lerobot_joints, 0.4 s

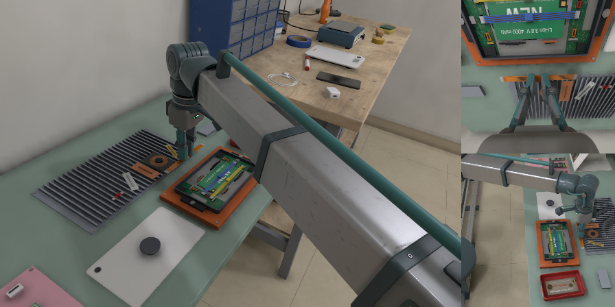R joints 27 95 180 180 0 -94 -27, 778 -372 52, 0 0 -100, -1 100 0, 11. Torso joints 527. Camera 403 129 509, 37 -72 -58, -85 -51 10
{"j1.pos": 27.1, "j2.pos": 94.6, "j3.pos": 179.8, "j4.pos": 179.8, "j5.pos": 0.0, "j6.pos": -94.4, "j7.pos": -27.4, "grip.pos": 11, "t1.pos": 526.6}

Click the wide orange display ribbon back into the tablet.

{"j1.pos": 30.1, "j2.pos": 94.3, "j3.pos": 151.2, "j4.pos": 151.2, "j5.pos": -0.1, "j6.pos": -94.4, "j7.pos": -30.4, "grip.pos": 7, "t1.pos": 526.6}
